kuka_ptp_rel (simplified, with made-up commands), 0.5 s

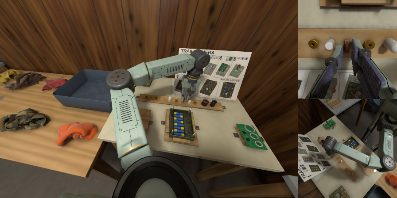R joints -34 100 81 99 79 97 114, 710 -147 49, 0 0 -100, 2 100 0, 17. Torso joints 619. Base. Camera 236 12 490, 69 10 -71, 15 -99 0

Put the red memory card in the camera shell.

PTP_REL {A1 -0.03, A2 -0.21, A3 0.27, A4 0.11, A5 0.23, A6 -0.21, A7 0.01}
GRIP(0.0)
